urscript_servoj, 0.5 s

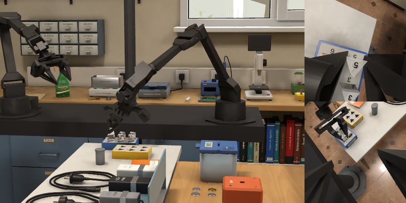R joints 44 -18 125 25 34 152, 300 -170 245, 30 61 -73, 85 -52 -9, 66. L joints 50 33 90 33 45 124, 332 18 59, -12 -46 -88, -99 -4 15, 23. Camera 2155 444 506, -97 -14 -18, -14 99 -1
servoj([0.7720, -0.3122, 2.1870, 0.4302, 0.5889, 2.6502]) # right
rq_move(0) # right
servoj([0.8798, 0.5697, 1.5730, 0.5812, 0.7767, 2.1573]) # left
rq_move(165) # left

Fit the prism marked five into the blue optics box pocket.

servoj([0.9046, 0.5183, 1.7181, 0.6627, 0.5638, 2.0078]) # left
rq_move(183) # left
